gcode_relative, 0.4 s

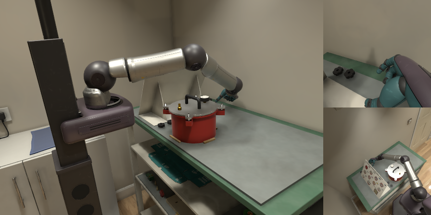R 764 102 60, -10 71 -70, 98 18 3, 43, tips 15 7 125, 15 85 125, 6 44 74, -10 40 66, -22 39 60. Base. Camera -138 -818 471, 45 83 -33, 86 -50 -8

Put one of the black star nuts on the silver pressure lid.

G91 G1 X5.1 Y31.4 Z-9.1 A0.0 B0.0 C0.0 S27.4
M100 (thumb) 0.1 5.5 -0.1
M100 (index) 0.1 -6.2 -0.1
M100 (middle) 0.0 -0.5 0.2
M100 (ring) 0.0 -0.7 -0.1
M100 (little) 0.8 0.0 0.0
